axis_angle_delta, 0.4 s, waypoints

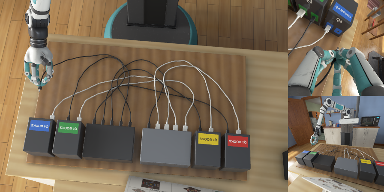R 631 -406 142, 74 -3 -67, -29 -92 -27, 7, tips 0 -11 143, 8 -3 142, 5 7 142, -5 14 145, -11 -8 144. Base. Camera 1075 31 1412, -31 -2 -95, -7 100 0

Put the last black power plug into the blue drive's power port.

position: 6.4 -0.1 -5.1; rotation: -0.54 -0.49 -0.69 0.3; gripper: 0.0; thumb: 0.0 0.8 -0.5; index: -1.1 0.4 -0.8; middle: -0.8 -1.1 -0.9; ring: 0.7 -1.7 -1.1; little: 1.4 0.9 -1.0
base: 0.0 0.0 0.0
